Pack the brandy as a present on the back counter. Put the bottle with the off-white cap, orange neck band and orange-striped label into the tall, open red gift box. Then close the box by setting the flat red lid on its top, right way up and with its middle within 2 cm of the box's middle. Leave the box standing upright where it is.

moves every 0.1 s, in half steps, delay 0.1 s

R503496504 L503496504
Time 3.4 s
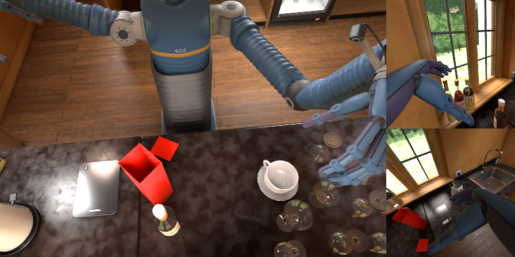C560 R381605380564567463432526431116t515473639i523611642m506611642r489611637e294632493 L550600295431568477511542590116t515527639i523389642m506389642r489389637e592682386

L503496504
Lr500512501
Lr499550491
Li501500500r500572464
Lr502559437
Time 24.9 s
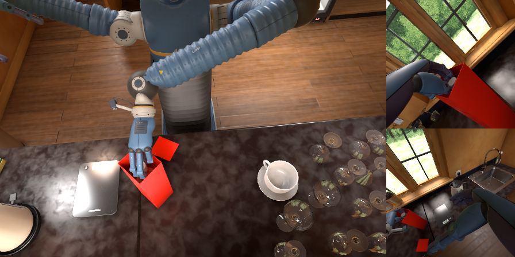C560 R381605380564567463432526432116t515473639i523611642m506611642r489611637e295631493 L454670315500592460500540592037t515482646i523429643m506431642r491464558e568606407

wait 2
L503488504
L503478504
L503460504
L503442504e494484511
L503422504e493476518
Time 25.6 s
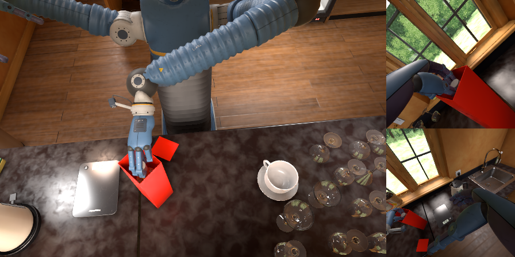C560 R381605380564567463432526432116t515473639i523611642m506611642r489611637e294631493 L455665315500592460500540592037t515482646i523429643m506431642r491464558e568604409

L503410504t500502500m500499500r500502505e492476520
L503424504t500504499i500501500r500502506e492484514
L502448502r500502507e491490506
L502472502t500503499r500502506e492496500
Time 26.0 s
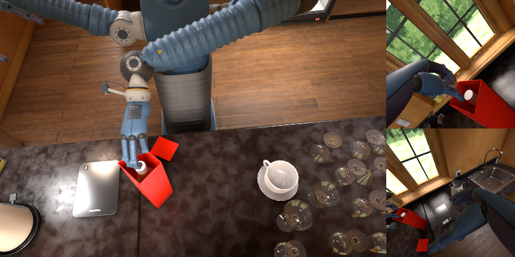C560 R381605380564567462432526432116t515473639i523611642m506611642r489611637e295631493 L455649315500592460500540592040t515485645i523430642m506430643r491466563e568599413

Lr500502506e493500497
hold
hold
Lr500500501
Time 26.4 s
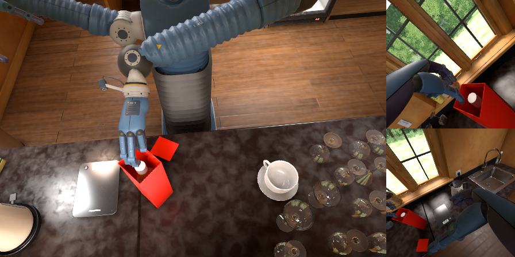C560 R381605380564567463432526432116t515473639i523611642m506611642r489611637e295631493 L455648315500592460500540592041t515487645i523430642m506430643r491468570e568599413

Lt498512498i499487500m500488500r500506499
Li498482502m499483503
Li498482501m499483503r500505500
Li500482500m499482502r500503502
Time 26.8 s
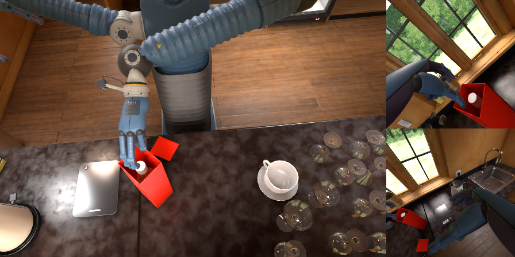C560 R381605380564567463432526432116t515473639i523611642m506611642r489611637e295631493 L455648315500592460500540592070t513498643i522413644m506414645r491474569e568599413

Lt500501500i501482499m500482501
Li501482497m500482499
Li501482496m500482498
Li501483495m500482497
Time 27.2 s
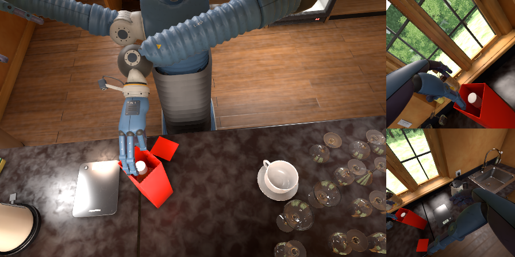C560 R381605380564567463432526432116t515473639i523611642m506611642r489611637e295631493 L455648315500592460500540592094t513499643i523388641m505390645r491476571e568599413

Li501483494m500482496
Lt500500498i501484493m500483495
Lt501495502i501488494m500487496
Lt501495503i501492496m500491497
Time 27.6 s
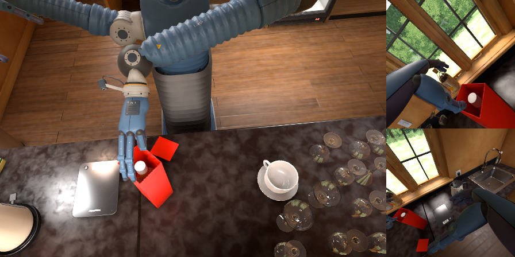C560 R381605380564567463432526432116t515473639i523611642m506611642r489611637e295631493 L455648315500592460500540592115t513497645i524367633m505367640r491476571e568599413

Lm500493499
Lt501495501i500499500m500494499
L502496512502502500500t501495501
L504496524506506497500
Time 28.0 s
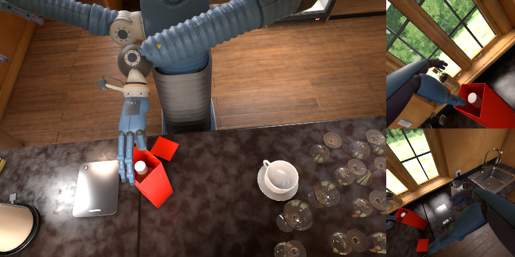C560 R381605380564567463432526432116t515473639i523611642m506611642r489611637e295631493 L455648317500592461501539592113t515489648i525364632m506358638r491476571e568599413

L509494545511512494500t500496500
L512494565517516493500t500500499e525496514
L515494581521520490500t500500499e530494519
L515494591524524487500t501495500e532498516
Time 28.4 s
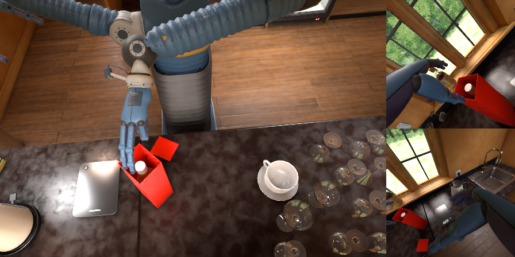C560 R381605380564567462432526431116t515473639i523611642m506611642r489611637e295631493 L457648331502596472515527595111t515487647i525364632m506358638r491476571e574598417

L515494593524524487500t501495501e530502511
L515496593526524487500t500495501e528504509
L515498593526524487500t500497500e523506506
L513504591526524487500t499503499e521508502
